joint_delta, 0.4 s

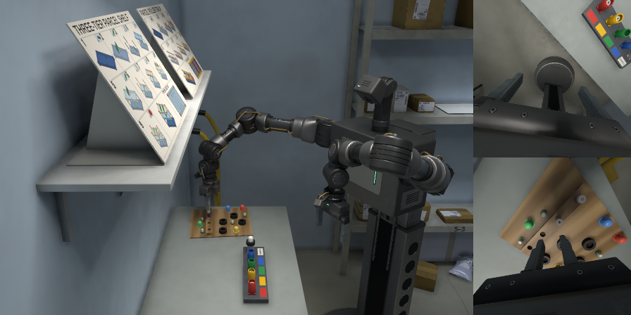R joints 98 61 -126 79 -62 9 -11, 491 -567 96, 0 0 -100, -86 -50 0, 30. L joints 119 17 -103 134 -68 17 -153, 368 117 286, 0 0 -100, 0 -100 0, 110. Torso joints 747. Base. Camera 1267 1041 1060, -46 -80 -37, -87 50 -1

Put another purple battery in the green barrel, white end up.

R460513529441502506437500 L501501500501500501500500 B500500500
